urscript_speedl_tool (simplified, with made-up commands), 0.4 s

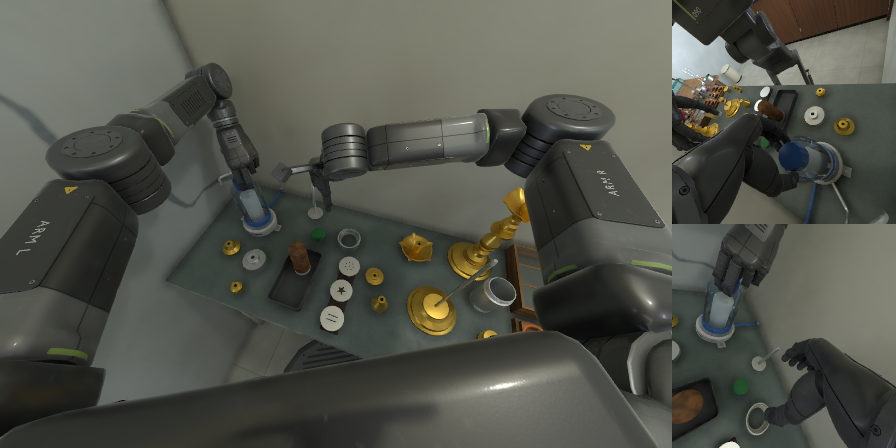R -35 418 385, 0 100 0, -33 0 94, 76, tips 15 1 124, 21 92 126, 4 92 126, -13 93 121, -28 93 108. L -257 436 460, -7 99 12, -47 -14 87, 40, tips 15 -18 124, 24 -75 126, 6 -71 125, -10 -43 56, -22 -42 50. Base. Head -8 55. Camera 648, 0 82 57, 100 0 0

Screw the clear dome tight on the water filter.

right: speedl(in_tool([0.004, 0.000, 0.000, 0.00, 0.00, 0.00]), a=5)
right: rq_move(52)
right: set_thumb([0.000, 0.000, 0.000])
right: set_index([0.000, 0.000, 0.000])
right: set_middle([0.000, 0.000, 0.000])
right: set_ring([0.000, 0.000, 0.000])
right: set_little([0.000, 0.000, 0.000])
left: speedl(in_tool([0.005, 0.015, 0.004, -0.03, 0.31, -2.19]), a=5)
left: rq_move(122)
left: set_thumb([-0.001, 0.006, 0.000])
left: set_index([0.000, -0.009, 0.000])
left: set_middle([0.000, -0.016, 0.000])
left: set_ring([0.000, 0.008, 0.014])
left: set_little([0.001, 0.006, 0.015])
set_base([0.000, 0.000, 0.000])
set_head([0.00, 0.00])
